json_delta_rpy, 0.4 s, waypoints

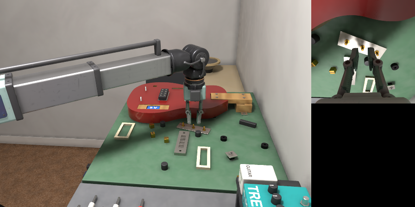R 538 -686 43, 0 0 -100, 11 -99 0, 20. Base. Camera -322 -708 526, 88 16 -44, 16 -99 -5

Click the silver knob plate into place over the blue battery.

{"arm": {"position": {"x": 0.2, "y": 1.5, "z": -18.5}}}
